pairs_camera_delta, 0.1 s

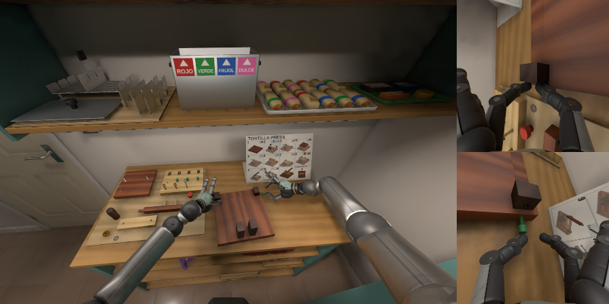R 230 223 887, -73 21 66, 1 -95 31, 19, tips 0 -18 144, 23 103 129, 0 19 146, -23 101 131. L -86 246 827, 29 4 96, 5 100 -6, 5, tips 0 13 144, 23 -102 130, 0 -9 145, -23 -99 132. Base. Head 0 41. Camera 797, 0 -75 -66

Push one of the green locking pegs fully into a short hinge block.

R: position x=-17 y=+0 z=-2 rotation rx=-0.2 ry=-0.9 rz=+0.6 grip=+7 thumb thumb_x=+0 thumb_y=-7 thumb_z=+3 index index_x=+0 index_y=+0 index_z=+0 middle middle_x=+0 middle_y=+0 middle_z=+0 ring ring_x=+0 ring_y=+2 ring_z=-2 | L: position x=+5 y=-1 z=+0 rotation rx=+0.2 ry=+0.5 rz=-0.2 grip=+4 thumb thumb_x=+0 thumb_y=+2 thumb_z=+1 index index_x=+0 index_y=-1 index_z=+0 middle middle_x=+0 middle_y=-3 middle_z=+1 ring ring_x=+0 ring_y=-4 ring_z=-4 | base forward=+0 left=+0 turn_left=+0.0
